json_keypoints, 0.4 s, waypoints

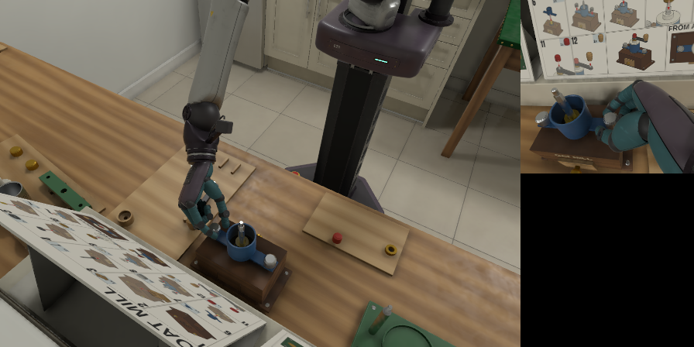R 685 -32 107, 11 70 -71, 99 -16 0, 7, tips 17 34 124, 16 68 126, 6 44 74, -10 40 66, -21 39 59. Base. Camera 1005 240 730, -58 -33 -74, -52 85 3
{"arm": {"points": [671.5, -116.2, 191.7, 672.2, -30.3, 107.0, 698.3, -34.6, 106.9], "thumb": [17.2, 34.3, 124.0], "index": [15.8, 67.8, 126.3], "middle": [6.3, 43.8, 74.2], "ring": [-9.8, 40.2, 65.9], "little": [-21.2, 39.2, 59.3]}, "base": [0.0, 0.0, 0.000]}

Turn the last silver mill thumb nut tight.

{"arm": {"points": [670.9, -140.7, 191.3, 672.4, -55.1, 106.3, 697.3, -59.3, 106.2], "thumb": [15.6, 32.4, 124.1], "index": [15.2, 58.6, 124.4], "middle": [6.1, 44.0, 73.7], "ring": [-9.8, 40.2, 66.0], "little": [-20.9, 39.2, 59.5]}, "base": [0.0, -0.1, -0.002]}
